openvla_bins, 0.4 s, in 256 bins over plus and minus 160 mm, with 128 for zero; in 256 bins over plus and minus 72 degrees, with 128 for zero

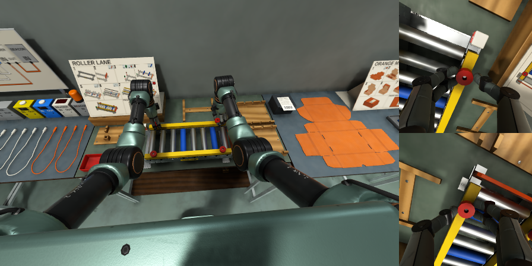R 100 -74 807, 0 55 83, 51 72 -47, 27, tips 0 -22 145, 12 23 147, -12 21 146. L -235 -53 793, 0 55 83, -38 -77 51, 27, tips 0 23 145, 12 -22 146, -12 -21 146. Base. Camera 731, 0 -56 -83

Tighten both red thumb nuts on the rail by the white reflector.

127 128 127 128 83 60 63 128 127 128 128 128 128 128 129 128 127 129 128 128 83 61 66 128 129 128 128 127 128 128 126 128 128 128 128
